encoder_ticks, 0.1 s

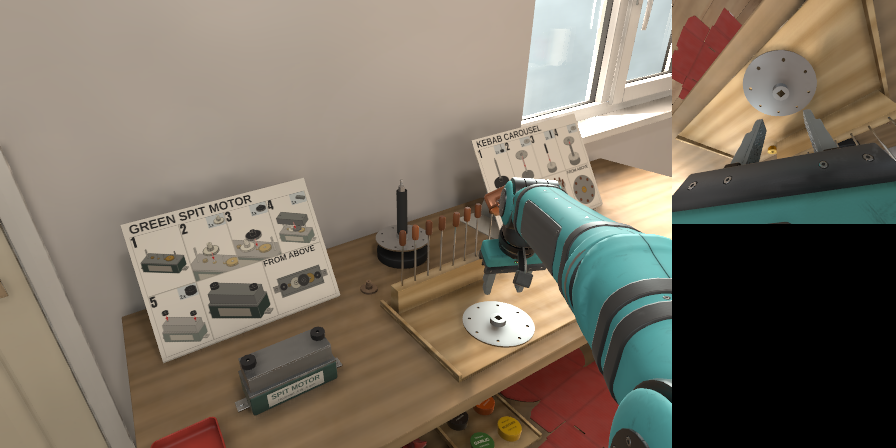R joints 31 -19 123 5 58 -14, 463 -224 113, 30 -10 -95, 33 94 0, 53. Base. Camera -115 295 651, 85 -27 -46, -34 -94 -8
2401,1831,3451,2100,2708,1893,53,0,0,2048

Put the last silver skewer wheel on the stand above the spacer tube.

2403,1837,3486,2100,2668,1887,53,0,0,2048
